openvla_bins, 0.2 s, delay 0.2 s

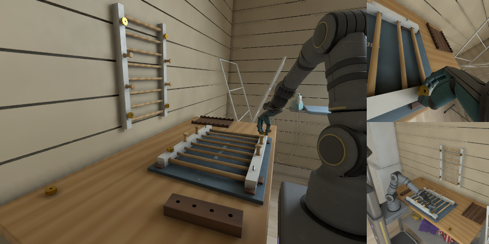R 375 48 834, 1 99 11, -19 -11 98, 18, tips 12 23 104, 20 54 105, 6 53 105. Base. Camera 309, 0 -97 -24

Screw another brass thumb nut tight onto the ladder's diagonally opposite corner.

129 127 128 128 190 143 11 128 128 128 128 128 128 128 128 128 128 128 128
